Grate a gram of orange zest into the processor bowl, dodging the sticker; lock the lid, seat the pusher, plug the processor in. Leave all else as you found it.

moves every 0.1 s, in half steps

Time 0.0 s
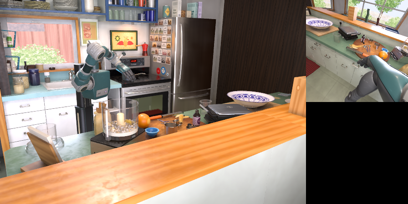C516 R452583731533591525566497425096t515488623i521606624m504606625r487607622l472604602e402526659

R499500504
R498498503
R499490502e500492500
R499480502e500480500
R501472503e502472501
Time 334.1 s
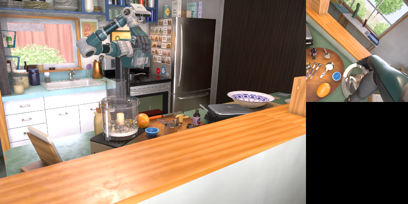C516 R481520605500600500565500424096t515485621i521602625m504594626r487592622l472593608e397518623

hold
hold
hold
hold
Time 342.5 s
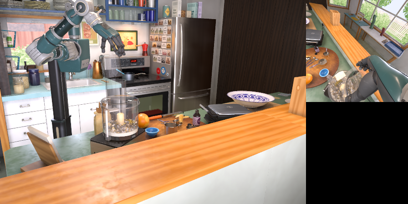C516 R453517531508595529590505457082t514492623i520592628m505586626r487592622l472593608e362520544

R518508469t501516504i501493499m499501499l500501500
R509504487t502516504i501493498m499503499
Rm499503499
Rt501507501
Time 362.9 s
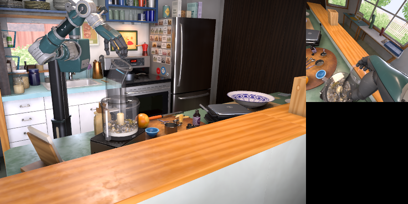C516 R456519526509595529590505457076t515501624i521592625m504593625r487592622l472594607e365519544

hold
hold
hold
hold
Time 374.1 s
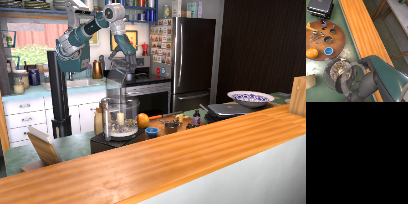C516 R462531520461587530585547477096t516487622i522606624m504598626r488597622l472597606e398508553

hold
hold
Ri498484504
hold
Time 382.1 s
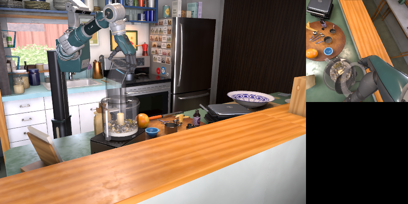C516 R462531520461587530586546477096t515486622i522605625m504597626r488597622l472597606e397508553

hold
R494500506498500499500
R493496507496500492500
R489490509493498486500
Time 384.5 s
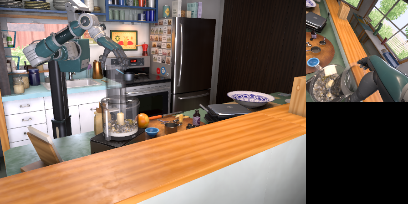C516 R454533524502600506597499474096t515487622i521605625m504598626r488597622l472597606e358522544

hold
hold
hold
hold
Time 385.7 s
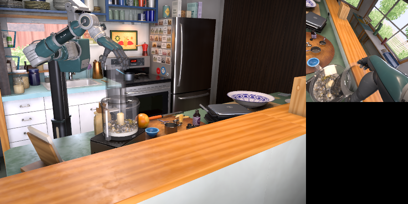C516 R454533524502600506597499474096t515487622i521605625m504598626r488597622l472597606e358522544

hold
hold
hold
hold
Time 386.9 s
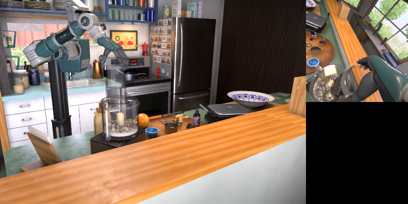C516 R454533524502600506597500474096t514487622i522604625m505598626r488597622l472597606e358522544

hold
Rt500510502
hold
hold
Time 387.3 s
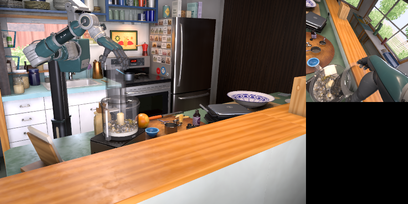C516 R454533524502600506597500474096t514486621i522603625m505598626r488597622l472597606e358522544

hold
hold
Rt501511502i497483504m500495500
hold
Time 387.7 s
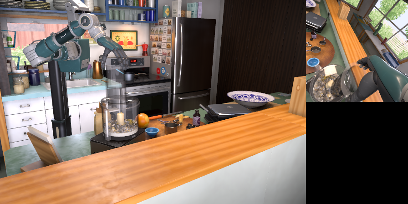C516 R454533524502600506597500474096t515486622i522604625m504598626r488597622l472597606e358522544

hold
hold
hold
hold
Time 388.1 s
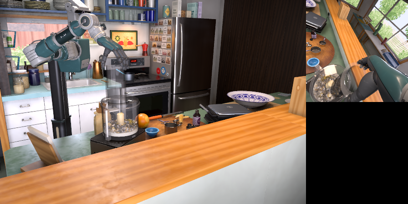C516 R454533524502600506597500474096t516486622i521604625m504597626r488597622l472597606e358522544

hold
hold
Rt498511501i499481504
hold
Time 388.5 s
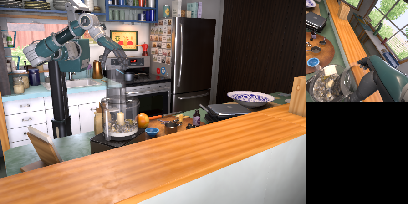C516 R454533524502600506597500474096t516487622i521604625m504597626r488597622l472597606e358522544

hold
hold
hold
hold
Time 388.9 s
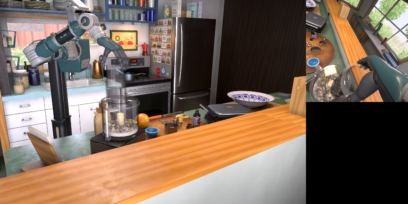C516 R454533524502600506597500474096t516487622i522604625m504597626r488597622l472597606e358522544

hold
Rt497510501m502495500
hold
hold
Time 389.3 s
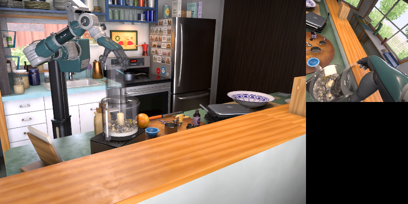C516 R454533524502600506597499474096t515487622i522604625m504598626r488597622l472597606e358522544

hold
hold
hold
hold
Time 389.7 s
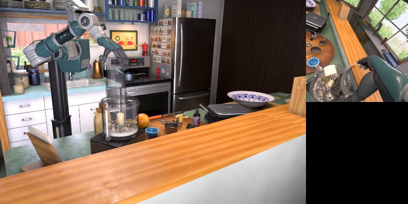C516 R454533524502600506597500474096t515487622i522604625m504598626r488597622l472597606e358522544

hold
hold
hold
Rt499510502m501495500
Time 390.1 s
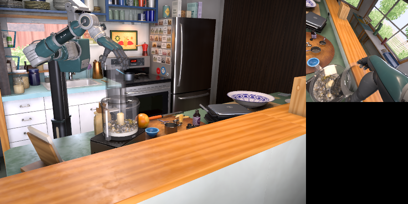C516 R454533524502600506597500474096t515487622i522604625m504598626r488597622l472597606e358522544

hold
hold
hold
hold
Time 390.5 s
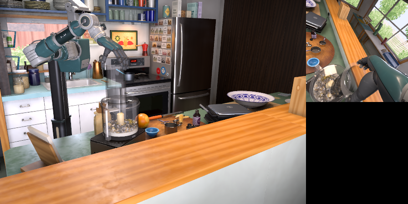C516 R454533524502600506597500474096t515486622i522603625m504597626r488597622l472597606e358522544

Rt500511502i498483504
hold
hold
hold
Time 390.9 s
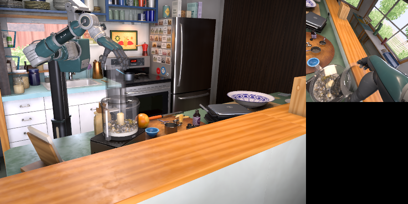C516 R454533524502600506597500474096t515486622i522604625m504597626r488597622l472597606e358522544

hold
hold
hold
hold
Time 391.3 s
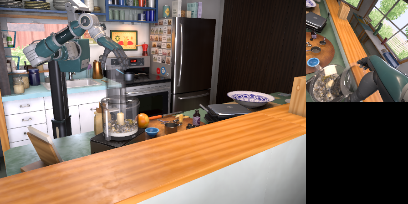C516 R454533524502600506597500474096t515486622i522604625m504597626r488597622l472597606e358522544

hold
hold
hold
hold
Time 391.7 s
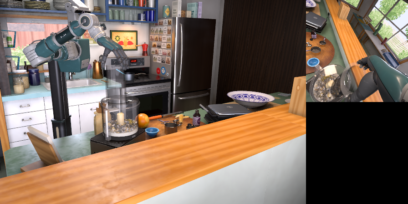C516 R454533524502600506597500474096t515486622i522604625m504597626r488597622l472597606e358522544

hold
hold
hold
hold
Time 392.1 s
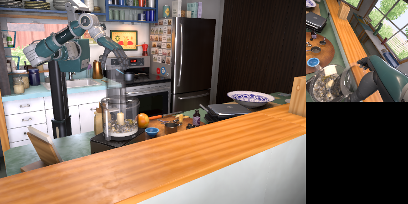C516 R454533524502600506597500474096t515486622i522604625m504597626r488597622l472597606e358522544

hold
hold
hold
hold
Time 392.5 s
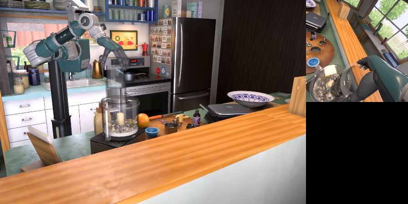C516 R454533524502600506597500474096t515486622i522604625m504597626r488597622l472597606e358522544

hold
hold
hold
hold
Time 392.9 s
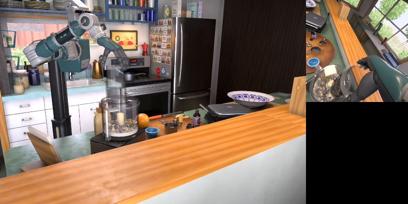C516 R454533524502600506597500474096t515486622i522604625m504597626r488597622l472597606e358522544

hold
hold
hold
hold
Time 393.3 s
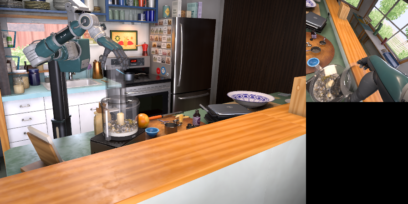C516 R454533524502600506597500474096t515486622i522604625m504597626r488597622l472597606e358522544

hold
hold
hold
hold
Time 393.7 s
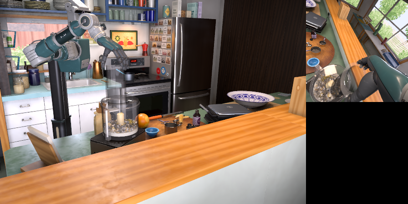C516 R454533524502600506597500474096t515486622i522604625m504597626r488597622l472597606e358522544

hold
hold
hold
hold
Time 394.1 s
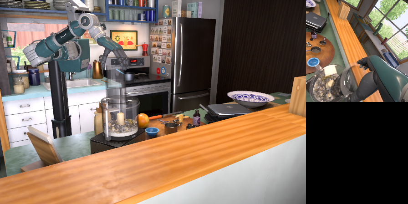C516 R454533524502600506597500474096t515486622i522604625m504597626r488597622l472597606e358522544

hold
hold
hold
hold
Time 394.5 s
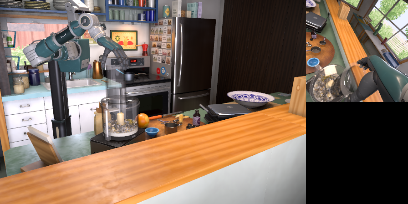C516 R454533524502600506597500474096t515486622i522604625m504597626r488597622l472597606e358522544

hold
hold
hold
hold
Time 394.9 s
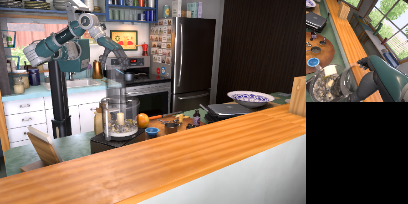C516 R454533524502600506597500474096t515486622i522604625m504597626r488597622l472597606e358522544

hold
hold
hold
hold
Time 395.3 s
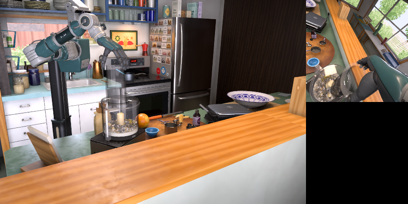C516 R454533524502600506597500474096t515486622i522604625m504597626r488597622l472597606e358522544

hold
hold
hold
hold
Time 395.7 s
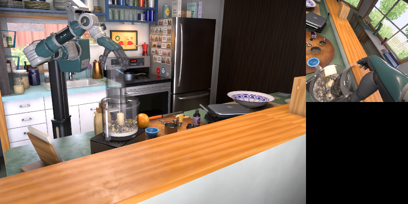C516 R454533524502600506597500474096t515486622i522604625m504597626r488597622l472597606e358522544

hold
hold
hold
hold
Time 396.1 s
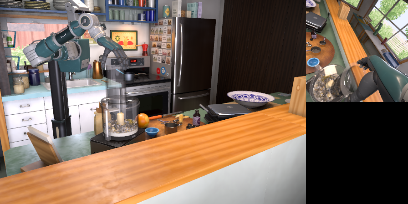C516 R454533524502600506597500474096t515486622i522604625m504597626r488597622l472597606e358522544

hold
hold
hold
hold
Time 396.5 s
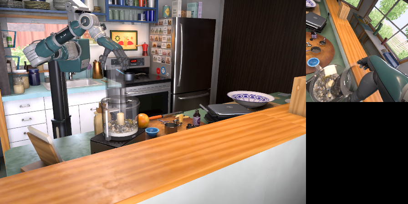C516 R454533524502600506597500474096t515486622i522604625m504597626r488597622l472597606e358522544

hold
hold
hold
hold
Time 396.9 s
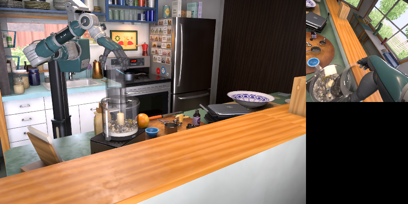C516 R454533524502600506597500474096t515486622i522604625m504597626r488597622l472597606e358522544

hold
hold
hold
hold
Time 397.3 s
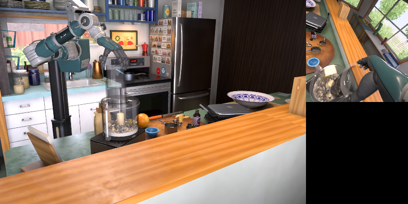C516 R454533524502600506597500474096t515486622i522604625m504597626r488597622l472597606e358522544

hold
hold
hold
hold
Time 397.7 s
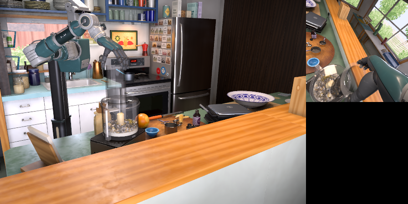C516 R454533524502600506597500474096t515486622i522604625m504597626r488597622l472597606e358522544

hold
hold
hold
hold
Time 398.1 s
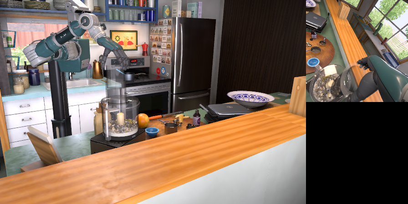C516 R454533524502600506597500474096t515486622i522604625m504597626r488597622l472597606e358522544

hold
hold
hold
hold
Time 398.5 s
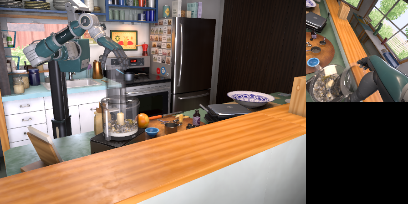C516 R454533524502600506597500474096t515486622i522604625m504597626r488597622l472597606e358522544

hold
hold
hold
hold
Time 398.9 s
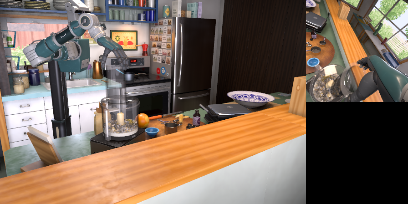C516 R454533524502600506597500474096t515486622i522604625m504597626r488597622l472597606e358522544

hold
hold
hold
hold
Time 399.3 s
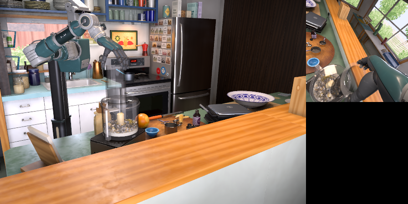C516 R454533524502600506597500474096t515486622i522604625m504597626r488597622l472597606e358522544

hold
hold
hold
hold
